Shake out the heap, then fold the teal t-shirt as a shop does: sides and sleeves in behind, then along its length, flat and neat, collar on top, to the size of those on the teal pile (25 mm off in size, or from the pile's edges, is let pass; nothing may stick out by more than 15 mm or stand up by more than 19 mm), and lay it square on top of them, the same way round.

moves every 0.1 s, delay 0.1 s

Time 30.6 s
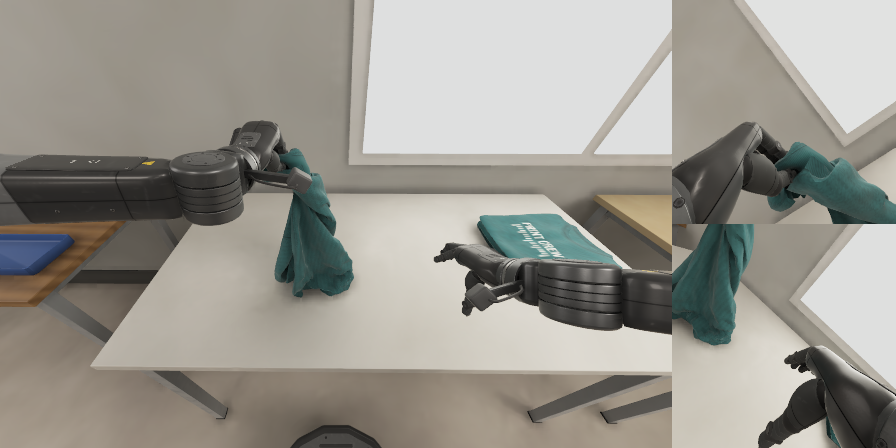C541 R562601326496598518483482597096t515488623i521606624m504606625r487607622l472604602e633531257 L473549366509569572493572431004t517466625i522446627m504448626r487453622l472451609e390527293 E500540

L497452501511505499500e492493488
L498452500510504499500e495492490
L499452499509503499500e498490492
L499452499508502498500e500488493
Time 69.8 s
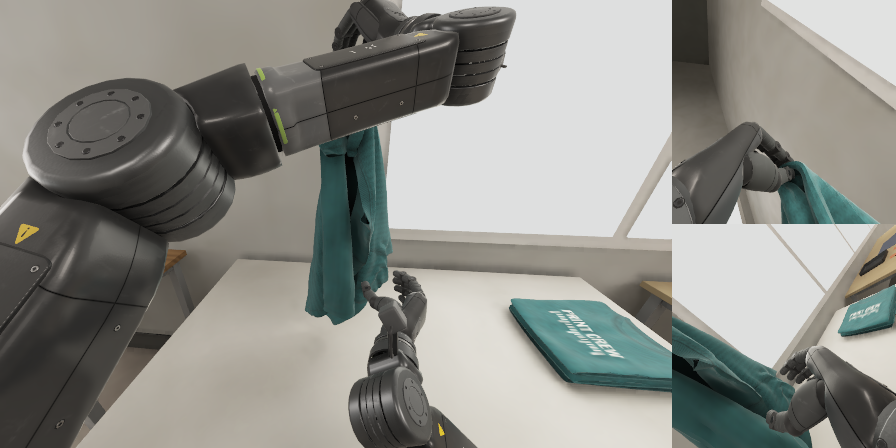C525 R524572346468509594594496533055t515512624i521582626m504582625r488583622l472585609e568624276 L510476374454534582516594470000t515462625i521448626m504446626r487453622l472451609e465506299 E505524

hold
hold
hold
R500499498 L499498498
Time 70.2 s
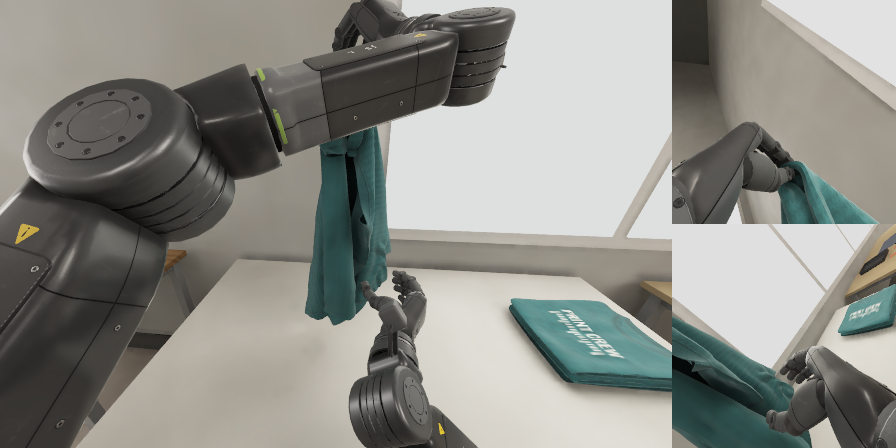C525 R524572346467509594594497533055t515512624i521582626m504582625r488583622l472585609e568624276 L510476374454534582516594470000t515462625i521448626m504446626r487453622l472451609e465506299 E505524

hold
hold
hold
hold
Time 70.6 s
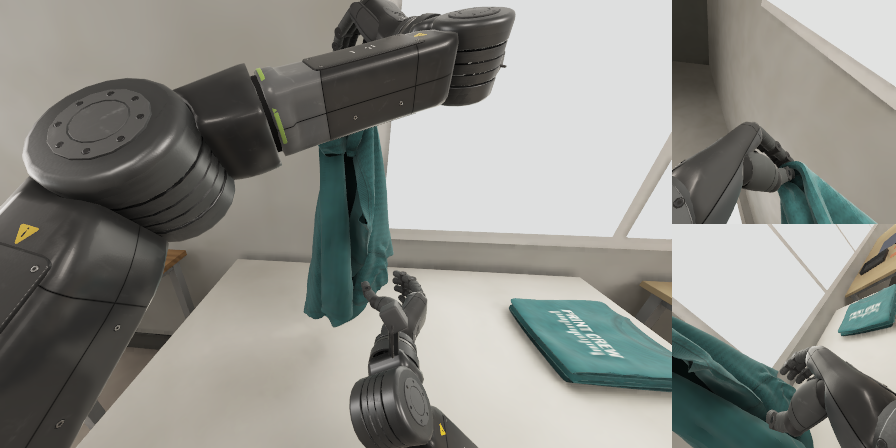C525 R524572346467509594594497533055t515512624i521582626m504582625r488583622l472585609e568624276 L510476374454534582516594470000t515462625i521448626m504446626r487453622l472451609e465506299 E505524

hold
L499498498
hold
hold
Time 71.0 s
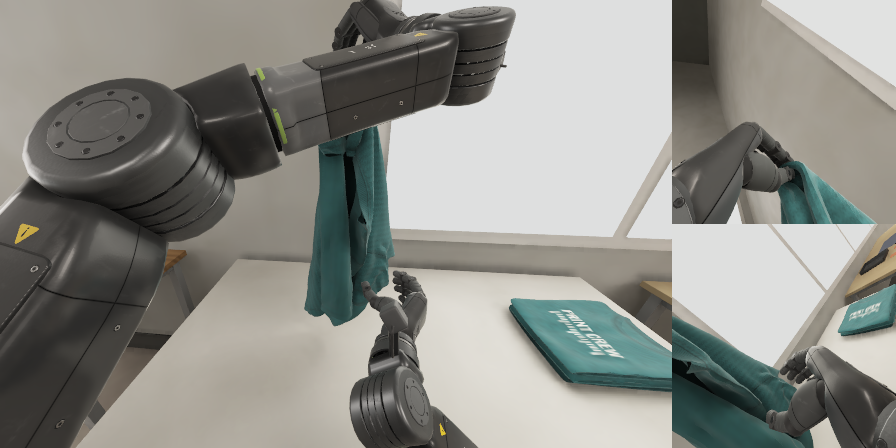C525 R524572346467509594594497533055t515512624i521582626m504582625r488583622l472585609e568624276 L510476374454534582516594470000t515462625i521448626m504446626r487453622l472451609e465506299 E505524

hold
hold
hold
hold
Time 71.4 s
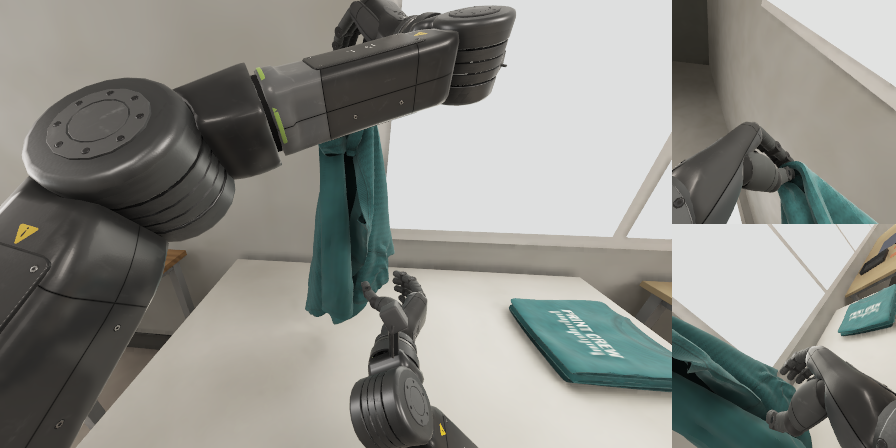C525 R524572346467509594594497533055t515512624i521582626m504582625r488583622l472585609e568624276 L510476374454534582516594470000t515462625i521448626m504446626r487453622l472451609e465506299 E505524

hold
hold
hold
hold
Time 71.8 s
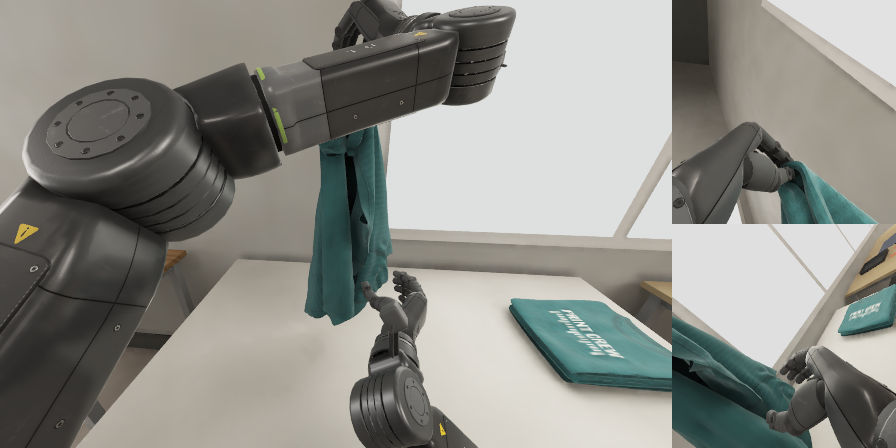C525 R524572346467509594594497533055t515512624i521582626m504582625r488583622l472585609e568624276 L510476374454534582516594470000t515462625i521448626m504446626r487453622l472451609e465506299 E505524

hold
hold
hold
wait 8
R498499504t500503500i500497500m500497500r500497500l500496500
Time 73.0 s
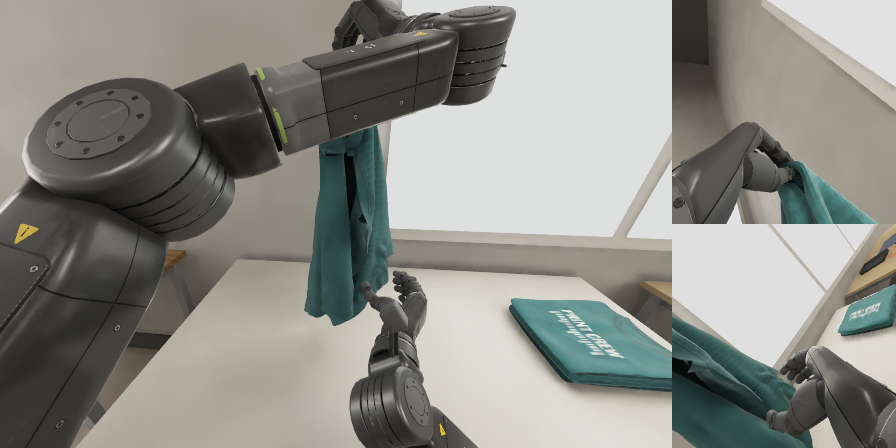C525 R524572346467509594594497533055t515512624i521582626m504582625r488583622l472585609e568624276 L510476374454534582516594470000t515462625i521448626m504446626r487453622l472451609e465506299 E505524

R496500509t500505500i500495500m500495500r500495500l500494500
R494501516i500495500m500495500r500495500l500494500
R492501520t500504500i500495500m500495500r500495500l500494500
R491501523t500504500i500495500m500495500r500495500e495494510
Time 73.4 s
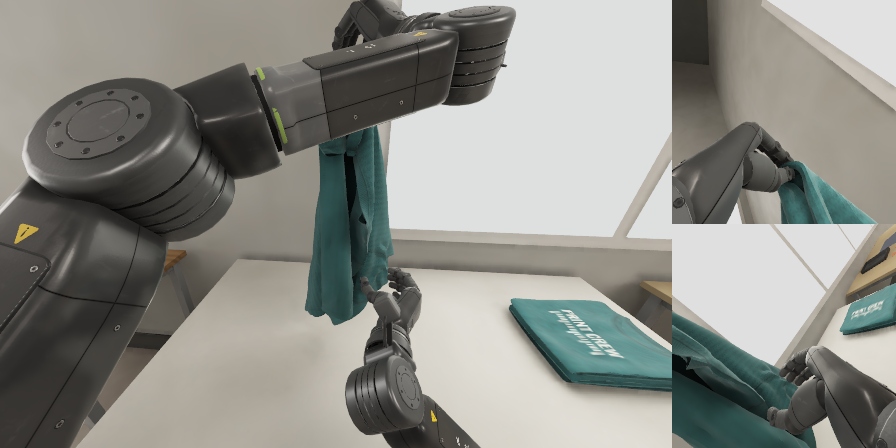C525 R523572351467509594594497533046t515516624i521577626m504577625r488578622l472578609e567624277 L510476374454534582516594470000t515462625i521448626m504446626r487453622l472451609e465506299 E505524

R491501523t500504500r500496500e495493511
R491501523t500501500i500499500m500499500r500497500e495493510
R492501522t500506499i500496499m500498499e493493509
R491501522t500501500i500499500m500499500e493493508
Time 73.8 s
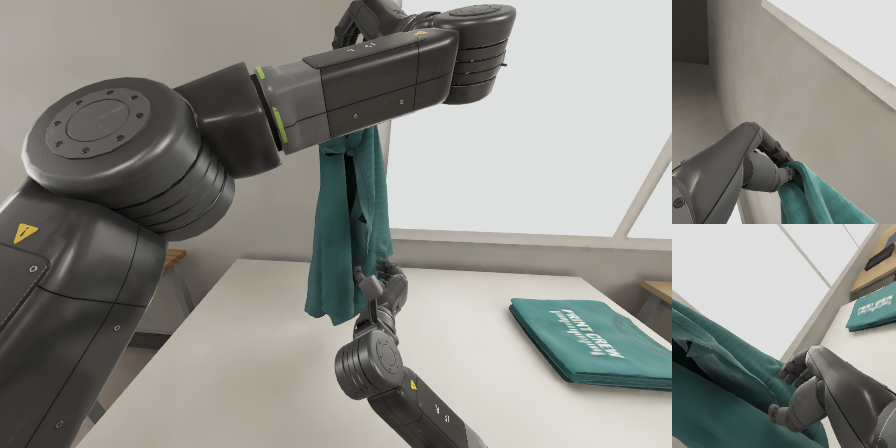C525 R520573361467509594594497533039t515520624i521573626m504573625r488573622l472575609e565621280 L510476373454534582516594470000t515462625i521448626m504446626r487453622l472451609e465506299 E505524

R491501521t500503500i500498500e492493509
R492500518t500499500i500501500m500501500
R494500513
R497499506i500501500
